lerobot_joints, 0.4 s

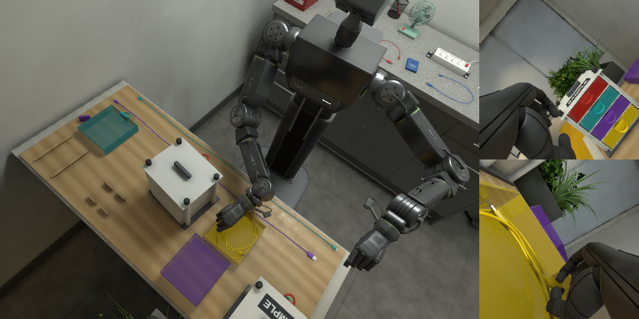R joints 42 -3 -55 62 -33 -72 64, 654 -25 31, 39 -36 -84, 89 -10 45, 2, tips 14 28 91, 15 47 92, 5 38 52, -9 36 47, -18 36 42. L joints 41 69 -33 107 55 -39 15, 604 334 257, 51 -3 -86, -81 31 -50, 15, tips 14 -20 90, 14 -59 92, 5 -36 62, -8 -34 55, -18 -33 50. Torso joints 799. Base. Camera 945 84 1010, -49 -17 -85, -53 83 14
{"right_j1.pos": 42.1, "right_j2.pos": -2.7, "right_j3.pos": -55.3, "right_j4.pos": 61.7, "right_j5.pos": -33.0, "right_j6.pos": -72.2, "right_j7.pos": 63.6, "right_grip.pos": 2, "right_thumb_x.pos": 14.3, "right_thumb_y.pos": 28.3, "right_thumb_z.pos": 90.9, "right_index_x.pos": 15.3, "right_index_y.pos": 47.4, "right_index_z.pos": 92.4, "right_middle_x.pos": 5.3, "right_middle_y.pos": 38.2, "right_middle_z.pos": 52.5, "right_ring_x.pos": -8.7, "right_ring_y.pos": 35.8, "right_ring_z.pos": 47.0, "right_little_x.pos": -18.4, "right_little_y.pos": 35.6, "right_little_z.pos": 42.4, "left_j1.pos": 41.1, "left_j2.pos": 68.6, "left_j3.pos": -33.1, "left_j4.pos": 106.9, "left_j5.pos": 55.2, "left_j6.pos": -39.2, "left_j7.pos": 14.8, "left_grip.pos": 19, "left_thumb_x.pos": 13.7, "left_thumb_y.pos": -20.0, "left_thumb_z.pos": 90.4, "left_index_x.pos": 14.1, "left_index_y.pos": -58.9, "left_index_z.pos": 91.8, "left_middle_x.pos": 5.4, "left_middle_y.pos": -36.3, "left_middle_z.pos": 62.2, "left_ring_x.pos": -8.4, "left_ring_y.pos": -33.9, "left_ring_z.pos": 55.4, "left_little_x.pos": -18.0, "left_little_y.pos": -32.7, "left_little_z.pos": 50.1, "t1.pos": 799.0, "forward.pos": 0.0, "left.pos": 0.0, "turn_left.pos": 0.0}

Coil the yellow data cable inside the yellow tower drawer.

{"right_j1.pos": 42.0, "right_j2.pos": -2.3, "right_j3.pos": -55.1, "right_j4.pos": 61.9, "right_j5.pos": -32.8, "right_j6.pos": -71.9, "right_j7.pos": 63.3, "right_grip.pos": 0, "right_thumb_x.pos": 17.1, "right_thumb_y.pos": 49.2, "right_thumb_z.pos": 77.8, "right_index_x.pos": 20.3, "right_index_y.pos": 27.5, "right_index_z.pos": 76.5, "right_middle_x.pos": 5.4, "right_middle_y.pos": 37.5, "right_middle_z.pos": 53.2, "right_ring_x.pos": -9.0, "right_ring_y.pos": 35.2, "right_ring_z.pos": 46.7, "right_little_x.pos": -18.1, "right_little_y.pos": 35.6, "right_little_z.pos": 42.4, "left_j1.pos": 41.0, "left_j2.pos": 68.6, "left_j3.pos": -33.0, "left_j4.pos": 107.1, "left_j5.pos": 54.9, "left_j6.pos": -39.3, "left_j7.pos": 15.1, "left_grip.pos": 19, "left_thumb_x.pos": 13.7, "left_thumb_y.pos": -19.8, "left_thumb_z.pos": 90.4, "left_index_x.pos": 13.8, "left_index_y.pos": -59.3, "left_index_z.pos": 91.7, "left_middle_x.pos": 5.4, "left_middle_y.pos": -36.4, "left_middle_z.pos": 61.7, "left_ring_x.pos": -8.5, "left_ring_y.pos": -34.0, "left_ring_z.pos": 54.8, "left_little_x.pos": -17.4, "left_little_y.pos": -32.7, "left_little_z.pos": 49.5, "t1.pos": 799.0, "forward.pos": 0.0, "left.pos": 0.1, "turn_left.pos": 0.0}
